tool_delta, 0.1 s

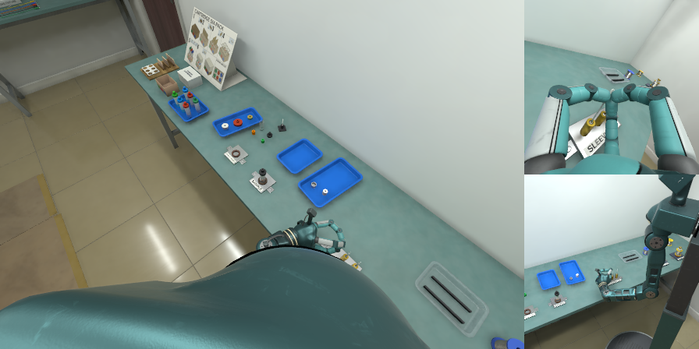R 257 701 206, 98 1 -18, -18 0 -98, 2, tips 0 -11 136, 7 4 137, -7 4 137. Base. Camera 817, 0 84 55, 100 0 0

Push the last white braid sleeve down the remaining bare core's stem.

R495500500500500500498t500511493i489494489m512493489 B500500500
